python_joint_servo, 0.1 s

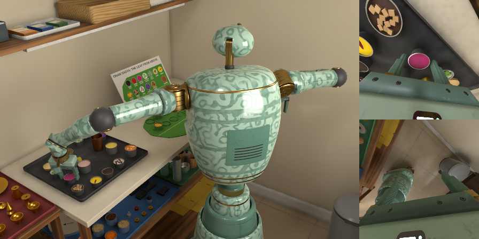R joints 36 87 -44 128 107 -95 69, 339 -389 92, 0 0 -100, 0 -100 0, 110. L joints 89 115 -118 74 138 -63 -61, 148 717 32, 19 -9 -98, 39 92 -1, 63. Torso joints 304. Base. Camera -1211 535 994, 85 -21 -47, -25 -97 -3
right.servo_j([0.629, 1.523, -0.762, 2.238, 1.861, -1.652, 1.212])
right.gripper.move(0.110)
left.servo_j([1.552, 2.007, -2.056, 1.284, 2.401, -1.101, -1.072])
left.gripper.move(0.063)
torso.move(0.304)
base.move(0.000, 0.000, 0.000)

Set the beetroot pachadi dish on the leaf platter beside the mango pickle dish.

left.servo_j([1.557, 2.004, -2.069, 1.281, 2.400, -1.090, -1.077])
